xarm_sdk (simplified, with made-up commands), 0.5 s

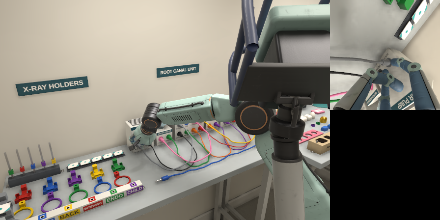R 629 279 53, 62 1 -79, 79 2 62, 31, tips 0 28 103, 17 14 147, -18 11 146. Base. Camera -197 583 553, 83 -44 -36, -47 -88 -2
arm.set_servo_cartesian([629.0, 279.2, 52.9, 141.8, 0.5, 91.2])
arm.set_gripper_position(187)
arm.move_thumb(0.0, 28.0, 102.9)
arm.move_index(17.1, 13.7, 147.4)
arm.move_middle(-17.6, 11.1, 146.5)
base.move(0.0, 0.0, 0.0)

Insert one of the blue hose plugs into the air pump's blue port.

arm.set_servo_cartesian([552.9, 270.6, 79.4, 142.8, 0.6, 119.3])
arm.set_gripper_position(188)
arm.move_thumb(0.0, 27.9, 102.1)
arm.move_index(18.1, 10.7, 146.4)
arm.move_middle(-18.6, 10.2, 146.5)
